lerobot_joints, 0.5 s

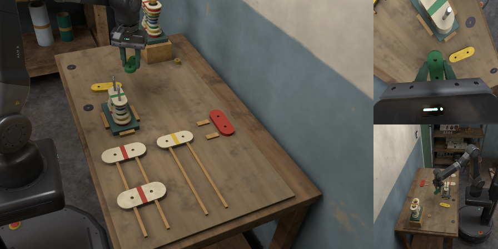R joints -33 25 87 0 68 -27, 475 195 156, 0 0 -100, -87 50 0, 37. Torso joints 372. Camera 250 -843 823, 29 69 -67, 93 -36 4
{"j1.pos": -33.4, "j2.pos": 25.2, "j3.pos": 87.1, "j4.pos": 0.0, "j5.pos": 67.5, "j6.pos": -26.6, "grip.pos": 33, "t1.pos": 372.0}

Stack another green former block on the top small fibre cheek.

{"j1.pos": -27.9, "j2.pos": 12.6, "j3.pos": 93.2, "j4.pos": 0.1, "j5.pos": 74.1, "j6.pos": -53.1, "grip.pos": 21, "t1.pos": 372.0}
